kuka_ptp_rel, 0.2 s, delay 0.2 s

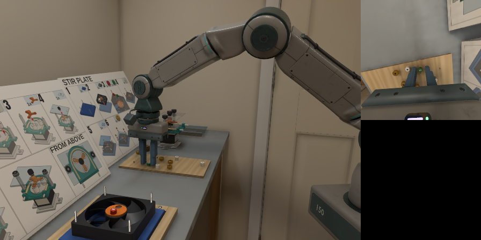R joints 10 47 -24 77 20 61 81, 618 -252 25, 0 0 -100, 88 -47 0, 22. Torso joints 405. Base. Camera 609 585 341, -10 -97 -22, -100 10 2

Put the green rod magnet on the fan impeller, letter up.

PTP_REL {A1 -0.01, A2 -0.05, A3 -0.02, A4 -0.04, A5 -0.02, A6 0.09, A7 0.02}
GRIP(0.2)
